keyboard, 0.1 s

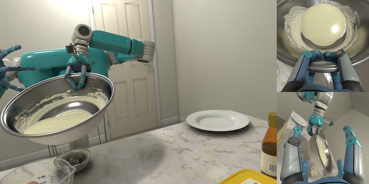R -411 41 724, 99 7 -9, -9 -10 -99, 126, tips 0 -73 123, 72 0 123, 0 72 123, -72 0 123. L -222 127 722, -5 85 -53, -77 -37 -53, 7, tips 0 11 119, 9 0 119, 0 -10 119, -10 0 119. Camera 393, -2 22 98, 100 10 0

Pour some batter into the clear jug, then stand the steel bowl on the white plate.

L> d8 f3 w6 k2 x7
